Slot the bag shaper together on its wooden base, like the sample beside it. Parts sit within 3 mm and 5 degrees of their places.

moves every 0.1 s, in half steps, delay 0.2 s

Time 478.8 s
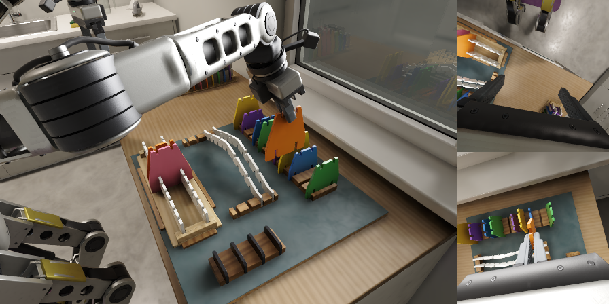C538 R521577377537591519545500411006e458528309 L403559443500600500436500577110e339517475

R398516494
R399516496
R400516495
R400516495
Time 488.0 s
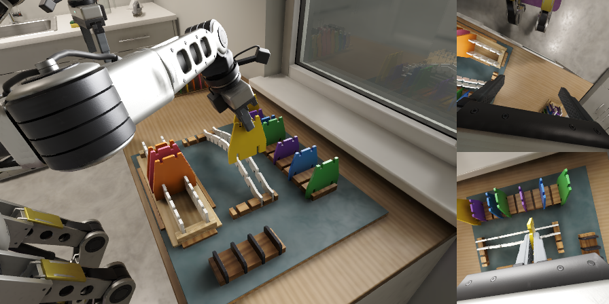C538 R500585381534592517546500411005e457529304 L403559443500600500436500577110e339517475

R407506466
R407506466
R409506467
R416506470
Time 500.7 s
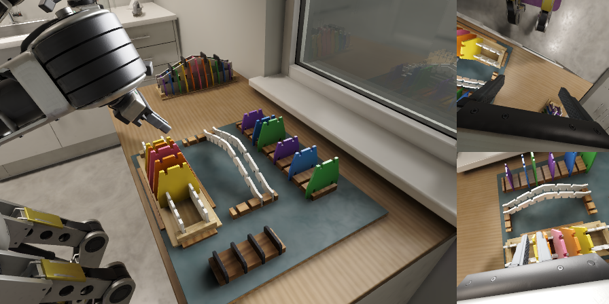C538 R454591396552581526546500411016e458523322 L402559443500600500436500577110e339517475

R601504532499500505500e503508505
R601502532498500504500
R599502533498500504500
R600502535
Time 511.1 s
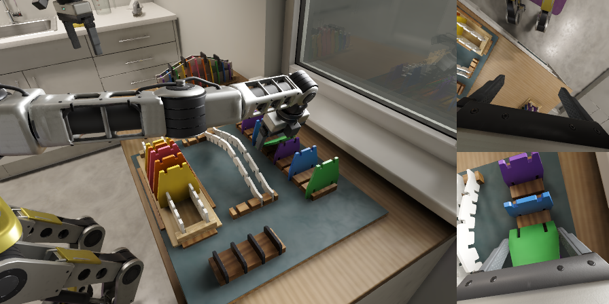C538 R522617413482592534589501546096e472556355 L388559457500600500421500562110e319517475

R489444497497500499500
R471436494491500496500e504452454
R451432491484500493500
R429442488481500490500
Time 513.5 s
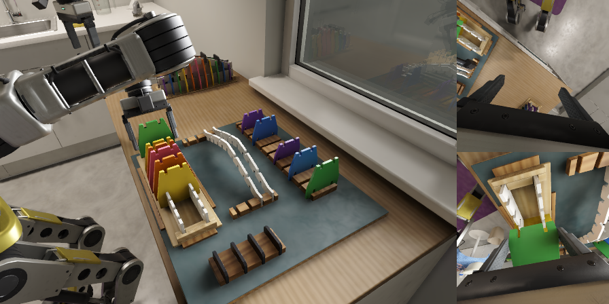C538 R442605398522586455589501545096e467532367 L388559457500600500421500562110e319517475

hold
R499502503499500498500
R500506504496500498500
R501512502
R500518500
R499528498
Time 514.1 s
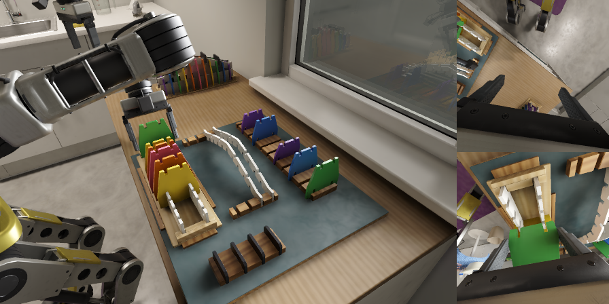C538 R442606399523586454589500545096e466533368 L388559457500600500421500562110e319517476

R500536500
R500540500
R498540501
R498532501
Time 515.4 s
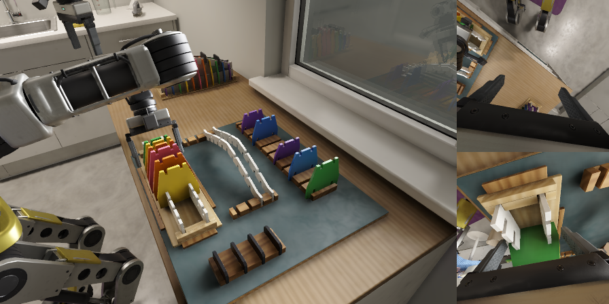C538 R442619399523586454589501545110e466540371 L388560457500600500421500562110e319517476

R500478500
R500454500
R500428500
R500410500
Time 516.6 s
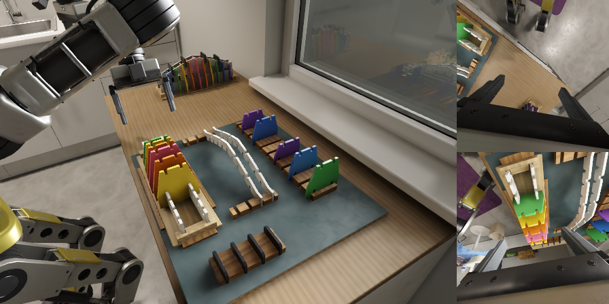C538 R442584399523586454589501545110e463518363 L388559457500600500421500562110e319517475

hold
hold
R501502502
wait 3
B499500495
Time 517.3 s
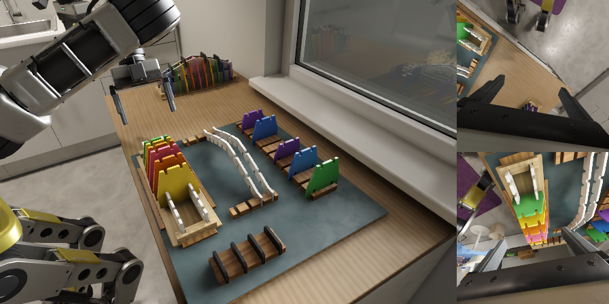C538 R442585399523586454589501545110e463518364 L388559457500600500421500562110e319517475

B496500481
B493500463
R501500497 L502500496 B491500449
B490501444
B491501449
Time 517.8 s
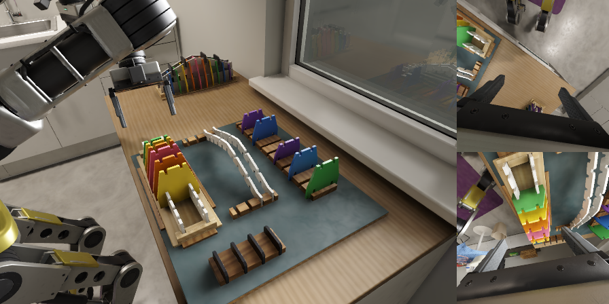C538 R443585393520586452591501540110e461518356 L392560454500600500425500566110e324517476

B493500462
B496500481
L499500503
R499500503
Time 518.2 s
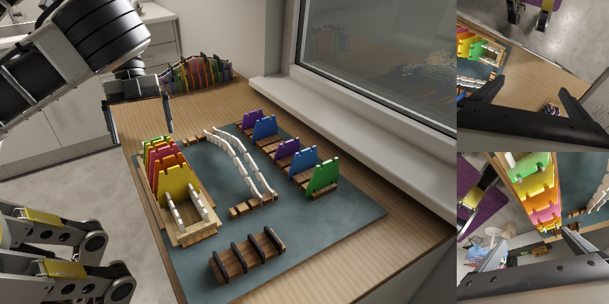C538 R443585375513586450596501526110e456518337 L402560443500600500435500576110e339517475

hold
hold
hold
hold
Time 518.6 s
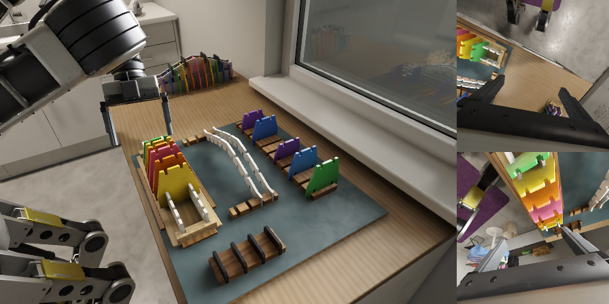C538 R443585375513586450597501526110e456518336 L402560443500600500436500577110e339517475

R515502498503506498460
R536504498509512495460
R565506497518522492460
R588508496525532491460
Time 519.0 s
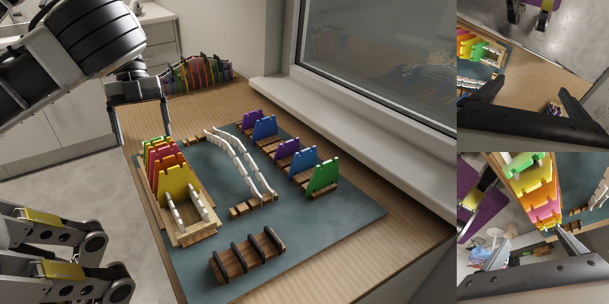C538 R445585375512586451597499523078e456519335 L402560443500600500436500577110e339517475

R603508494527536487460
R610510495529538486478
R613508495529540486500
R613508495529538486500e501516462
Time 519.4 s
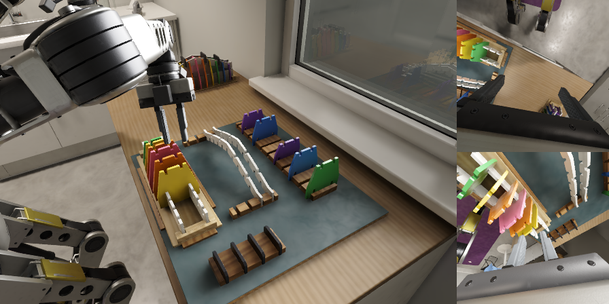C538 R464587374509593465599489499017e458522324 L402560443500600500436500577110e339517475

R613508495531538485500e501514469
R614506497531538485500
R614508497531540485500
R614508497531540485500
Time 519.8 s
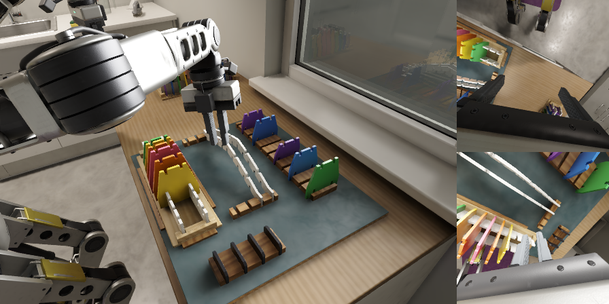C538 R489589373511598483593484467016e459526315 L402559443500600500436500577110e339517475

R614506497531538485500
R615504496531538485500
R615506496529538486500
R615506499529538486500
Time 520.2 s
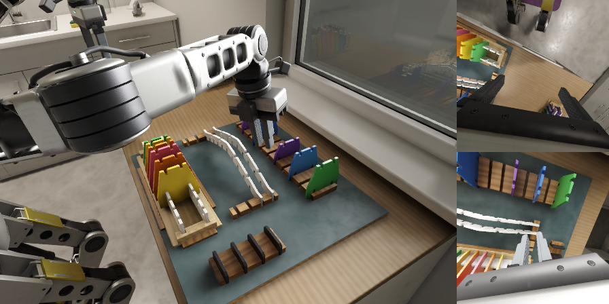C538 R513590372518598501577486438016e460531313 L402560443500600500436500577110e339517475

R611504501529538486500
R605506498528536484500
R578518499521526488500
R549530502514516492500
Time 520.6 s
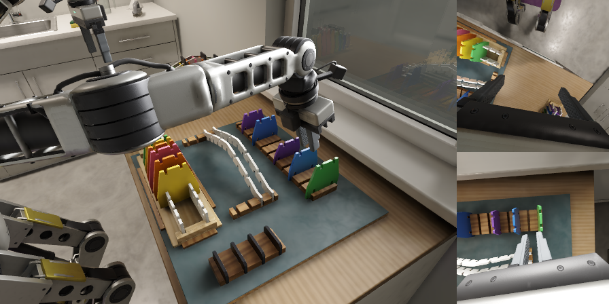C538 R538591371530594514555495417016e462537320 L402560443500600500436500577110e339517475

R524532505507508496500
R509530504
R500518504
R499506503
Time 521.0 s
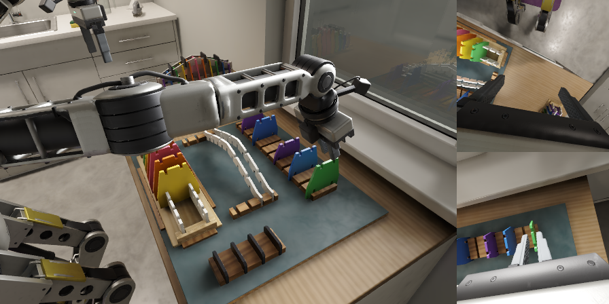C538 R547597370536592518546500411016e463543327 L402560443500600500436500577110e339517475

hold
hold
R500510500
R500520500502500499500
R500532500
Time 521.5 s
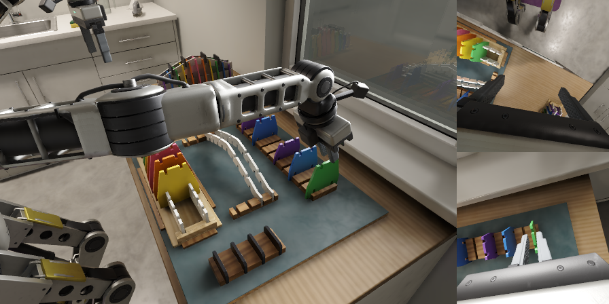C538 R547599371536591518546500411016e463544327 L402560443500600500436500577110e339517475

R500538500
R499534503
R499522503
R500510500
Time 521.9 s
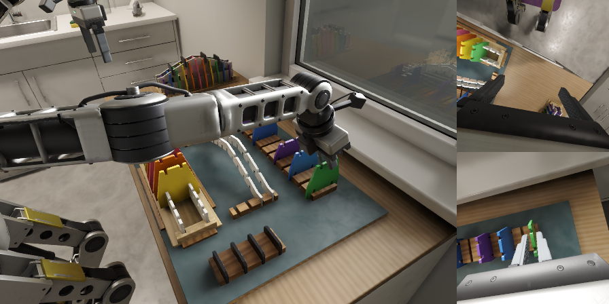C538 R547605370536591519546500411016e464547327 L402560443500600500436500577110e339517475

hold
hold
R500498500500500500484
hold
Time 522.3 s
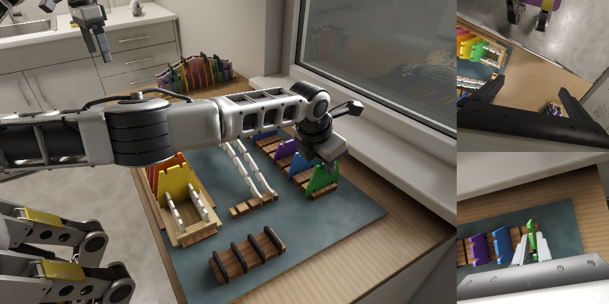C538 R547608371536591519546500411016e464548327 L402560443500600500436500577110e339517475

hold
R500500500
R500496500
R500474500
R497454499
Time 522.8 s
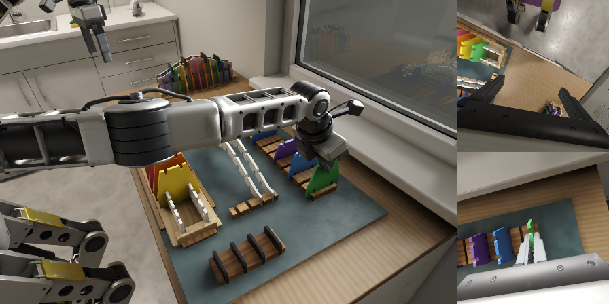C538 R547608371536591519546500411005e464548327 L402560443500600500436500577110e339517475

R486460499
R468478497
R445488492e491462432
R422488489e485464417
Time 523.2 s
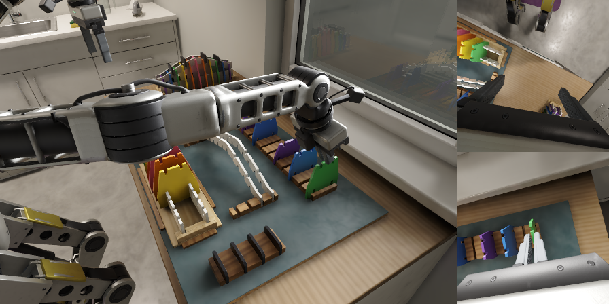C538 R545601371537591519546500411006e463544324 L402560443500600500436500577110e339517475

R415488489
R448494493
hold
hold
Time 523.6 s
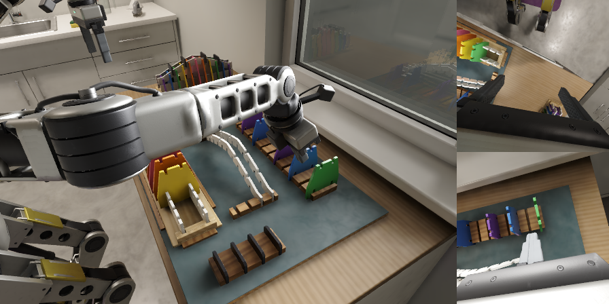C538 R530598368537591519546500411000e460538308 L402559443500600500436500577110e339517475

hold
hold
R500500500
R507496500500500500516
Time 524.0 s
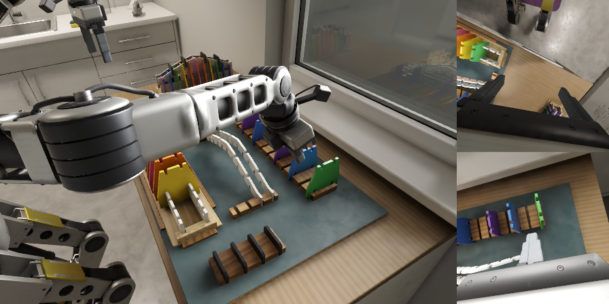C538 R529598368537591519546500411000e460538306 L402560443500600500436500577110e339517475

R523490503
R543484507
R567484508
R572488509
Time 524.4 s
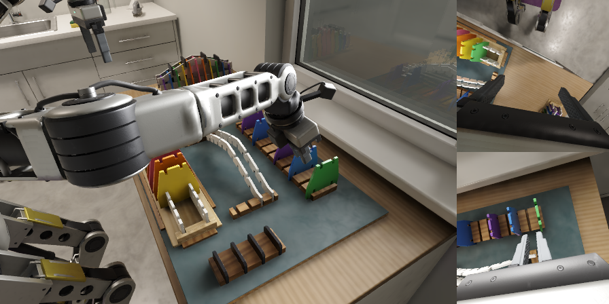C538 R533597369537591519546500411016e460538308 L402559443500600500436500577110e339517475

R558500508
R537512504
R517522502
R504524500
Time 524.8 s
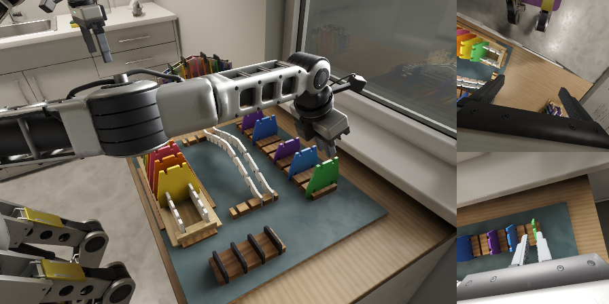C538 R546595371536591519546501411016e463541323 L402560443500600500436500577110e339517475

hold
R501504497
hold
hold
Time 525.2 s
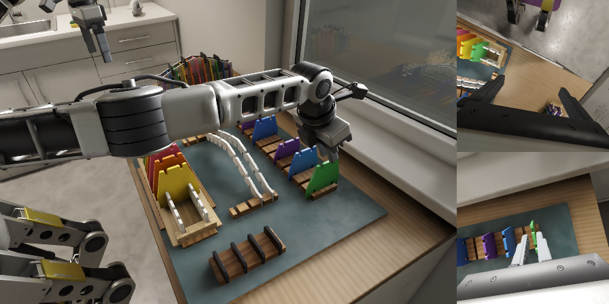C538 R547599371536591519546500411016e463543326 L402560443500600500436500577110e339517475

R500506500
R500516500
R502530499
R502540499499498503500
R501534502
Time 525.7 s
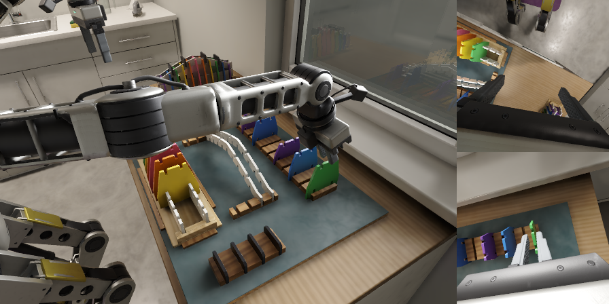C538 R547601371537591519546500411016e463544326 L402560443500600500436500577110e339517475

R499522503500500500500
hold
R499504498
hold
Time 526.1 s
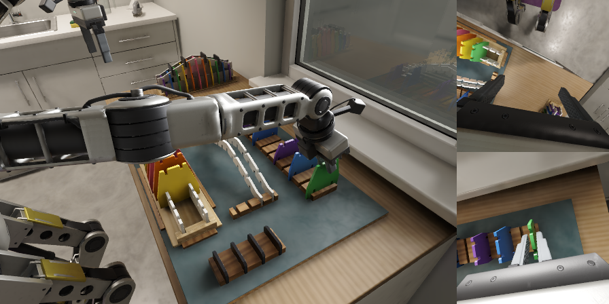C538 R547607371536591519546500411016e464548328 L402560443500600500436500577110e339517475

R500500500500500500484
hold
hold
hold
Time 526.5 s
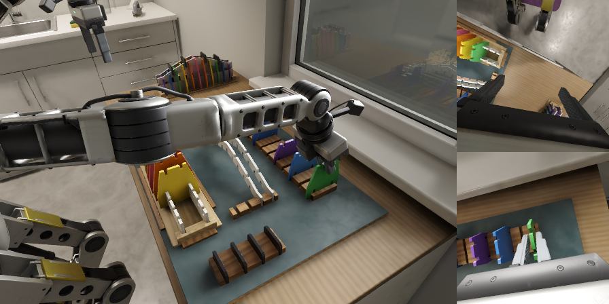C538 R547608371536591519546500411005e464548328 L402560443500600500436500577110e339517475

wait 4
R500486500
R500462500
R492454498
R479468496
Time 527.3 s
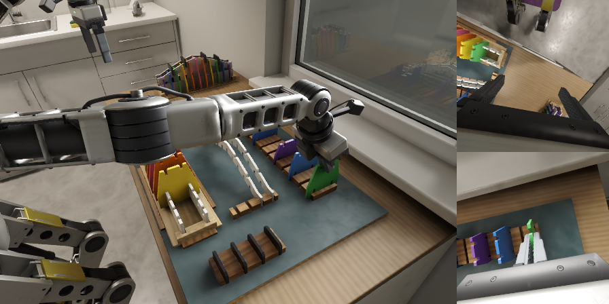C538 R547607371536591519546500411005e464547328 L402560443500600500436500577110e339517475

R459484493
R435488491
R416488490
R404486490e475472415
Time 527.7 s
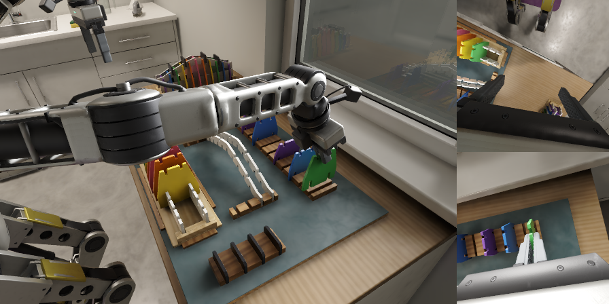C538 R543600370536591519546500411005e463542320 L402560443500600500436500577110e339517475

R399484489
R396484488
R395484486
R394484487
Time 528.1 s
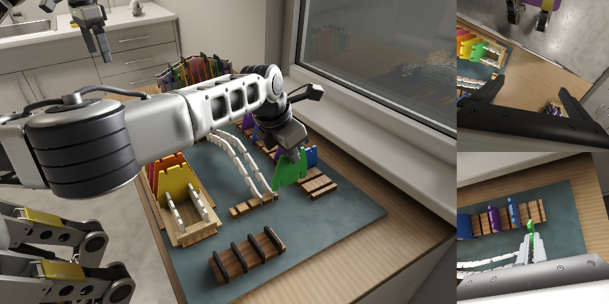C538 R523597368537591519546500411005e458536301 L402560443500600500436500577110e339517475

R395484489
R396484488
R396484488
R396482488
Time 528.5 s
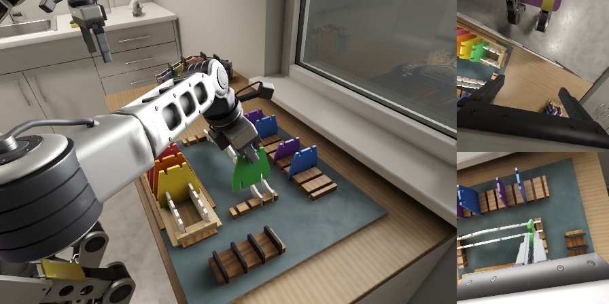C538 R500593365537591519546500411005e452538288 L402560443500600500436500577110e339517475

R396484488498500501500
R401484488
R411488489
R435498491
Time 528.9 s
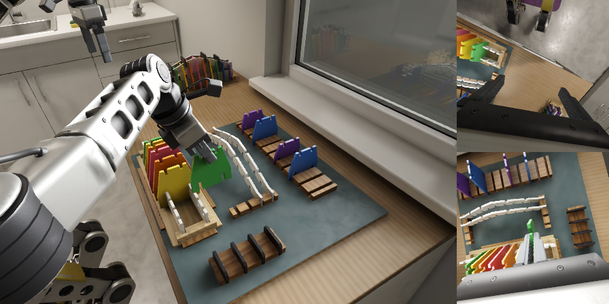C538 R478590362537591519546500411005e447542280 L402560443500600500436500577110e339517475

R460512495
R483524498
R495526499
R500516500
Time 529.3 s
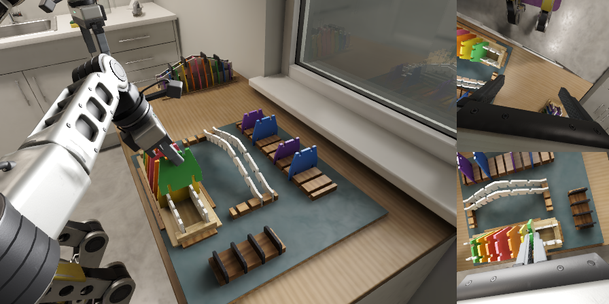C538 R464589360537591519546500411005e446544278 L402560443500600500436500577110e339517475

hold
hold
hold
hold
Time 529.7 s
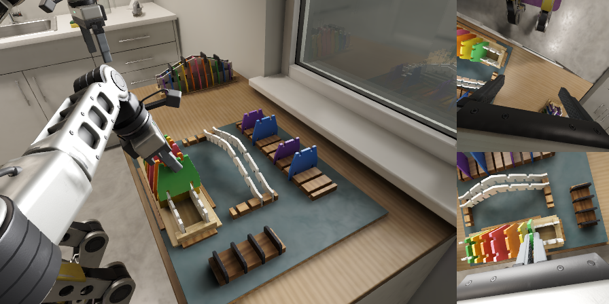C538 R463593360536591519546500411005e446544278 L402560443500600500436500577110e339517475

hold
hold
R500498500
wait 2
R501504502
R503510501500502500500
R502516499
R500520500
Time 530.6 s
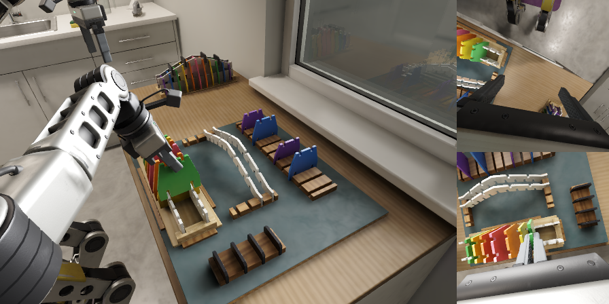C538 R463593360536591519546500411005e446544278 L402560443500600500436500577110e339517475

R498528501
R500536500
R500540500
R499538498
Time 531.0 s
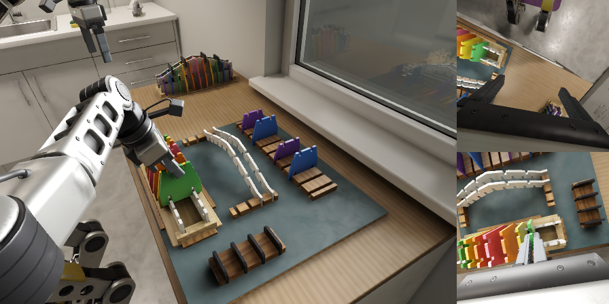C538 R463598360536591518545500411005e446545278 L402560443500600500436500577110e339517475

R500530500
R500522500
R500512500
hold
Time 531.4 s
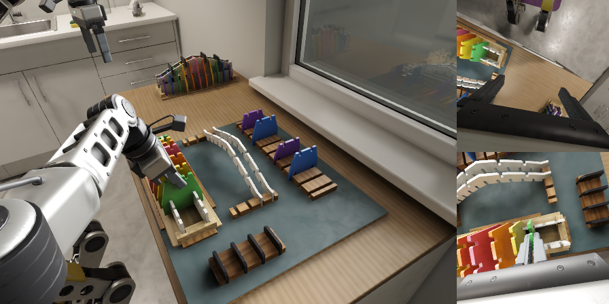C538 R463606360536591518545500411005e446546278 L402560443500600500436500577110e339517475

hold
R500504500499500503511
hold
hold
hold
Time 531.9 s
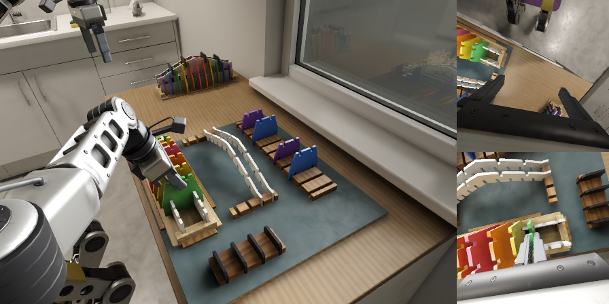C538 R463607360536591518545500411015e446547279 L402560443500600500436500577110e339517475

hold
hold
R500494500
R500474500
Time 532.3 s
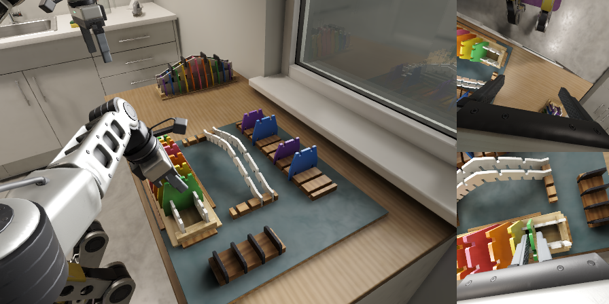C538 R463607360536592518545500411016e447547279 L402560443500600500436500577110e339517475

R500454500
R503450501
R511458503
R534478511
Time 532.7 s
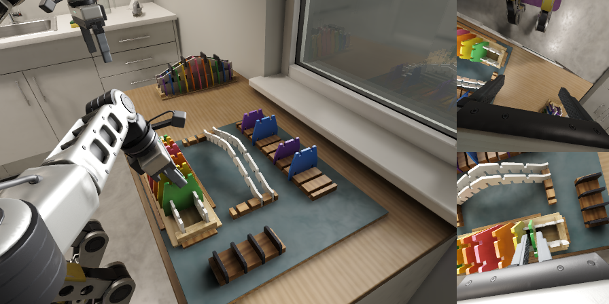C538 R463602360536592518545500411016e446546278 L402560443500600500436500577110e339517475

R558494520
R579502529
R595502533e528476544
R600502535498500501500e529472546
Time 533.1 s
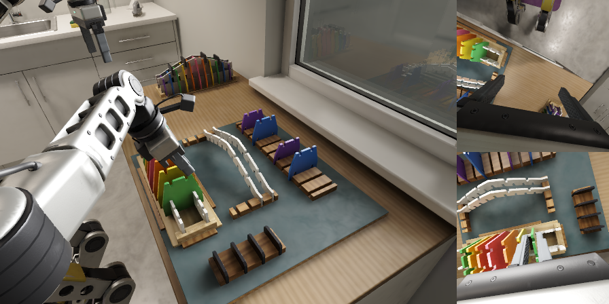C538 R470596362536592518545500411016e448544280 L402560443500600500436500577110e339517475

R600500535e529476555
R599502536
R600502535500500500500
R600502535
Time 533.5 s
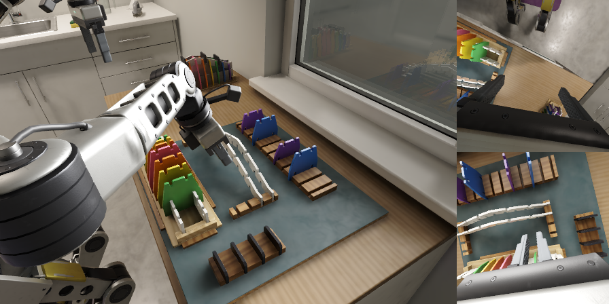C538 R491596370535592517545500411016e454539291 L402559443500600500436500577110e339517475

R600502535500500500500
R600502535
R600502535500500500500
R594502531
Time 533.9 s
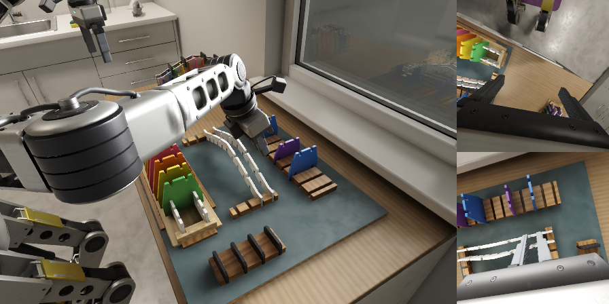C538 R512597377534593517545500411016e460537305 L402559443500600500436500577110e339517475

R586502529
R567504524
R547510517
R525518507
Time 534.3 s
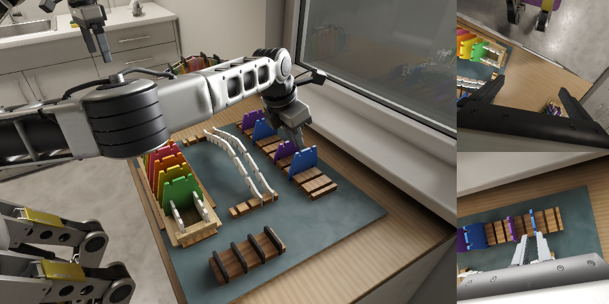C538 R532597384533593517545500411016e463540324 L402560443500600500436500577110e339517475

R508526502500500500500
R503520501
hold
R500502500
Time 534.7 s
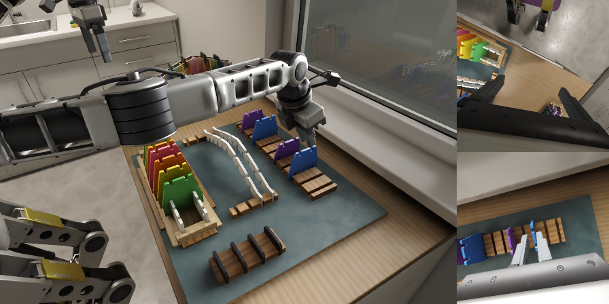C538 R539601387533593517545500411016e463545334 L402560443500600500436500577110e339517475

hold
hold
hold
R499508498
R499518498500498500500
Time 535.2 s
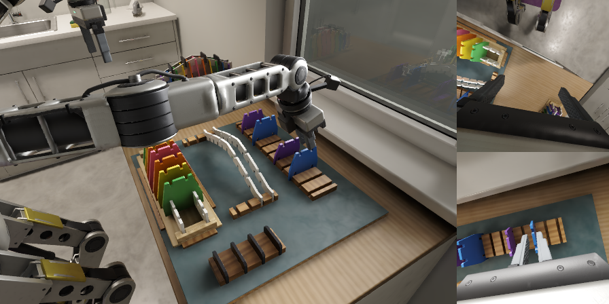C538 R539602387533593517545500411016e463545334 L402560443500600500436500577110e339517475

R499532498
R500538500
R500532500
R498522501
